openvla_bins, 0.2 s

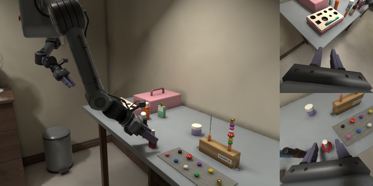R 50 179 899, 74 59 33, 21 25 -94, 57. L -437 -52 1392, 69 72 -8, -35 25 -90, 29. Base. Camera 453, -1 -97 -26

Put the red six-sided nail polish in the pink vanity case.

130 132 129 128 128 128 46 128 128 128 128 128 128 78 128 128 128
